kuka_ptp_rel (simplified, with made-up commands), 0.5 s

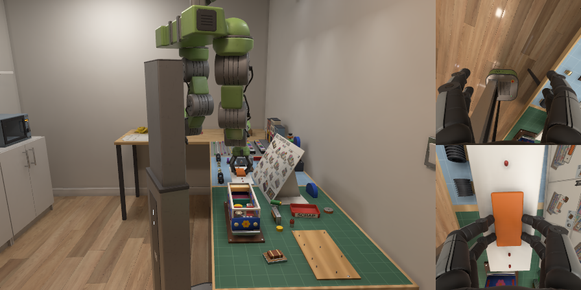R joints -58 13 28 54 142 115 -138, 341 213 894, 1 1 -100, 93 -38 0, 43, tips 19 -30 146, 18 30 146, -18 30 146, -18 -29 146. L joints 92 -22 57 81 70 -159 158, 68 549 1005, 0 -1 -100, 100 1 0, 126, tips 18 74 147, 18 -74 147, -18 -74 147, -18 74 147. Torso joints 841. Base. Camera -375 -1106 1407, 39 89 -24, 92 -40 0

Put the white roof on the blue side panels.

R: PTP_REL {A1 -0.07, A2 -1.47, A3 3.80, A4 1.36, A5 -3.14, A6 5.58, A7 -3.07}
R: GRIP(28.3)
